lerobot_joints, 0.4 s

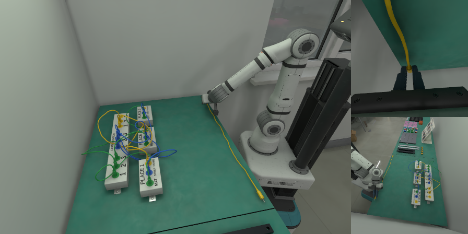R joints -1 -7 141 -64 52 -60, 387 -155 836, 20 -71 -67, 96 27 0, 12. Torso joints 247. Base. Camera 471 822 1424, 9 -81 -59, -99 -10 -1
{"j1.pos": -0.7, "j2.pos": -6.6, "j3.pos": 141.1, "j4.pos": -64.2, "j5.pos": 52.3, "j6.pos": -60.2, "grip.pos": 11, "t1.pos": 247.2, "forward.pos": 0.0, "left.pos": 0.0, "turn_left.pos": 0.0}

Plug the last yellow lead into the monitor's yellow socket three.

{"j1.pos": -0.8, "j2.pos": -7.1, "j3.pos": 124.0, "j4.pos": -46.2, "j5.pos": 60.3, "j6.pos": -71.5, "grip.pos": 0, "t1.pos": 247.2, "forward.pos": 0.0, "left.pos": 0.0, "turn_left.pos": 0.0}
